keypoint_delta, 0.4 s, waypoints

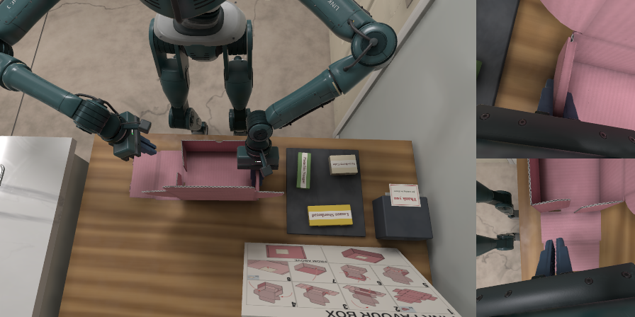R -261 810 303, 36 93 -2, 16 -8 -98, 5. L 32 898 234, -1 90 -44, -100 0 2, 9. Base. Camera 920, -2 95 32, 100 3 0

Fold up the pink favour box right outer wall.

R392537480552474496552471506 L501505502509498496492498496 B500500500
